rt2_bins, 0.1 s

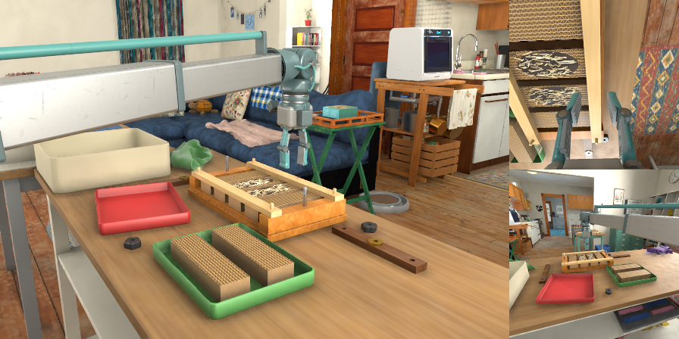R 989 316 908, 0 0 -100, 100 0 0, 42. Camera 332 -503 1179, 53 80 -27, 83 -55 0

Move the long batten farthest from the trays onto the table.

0 129 131 120 128 128 128 144
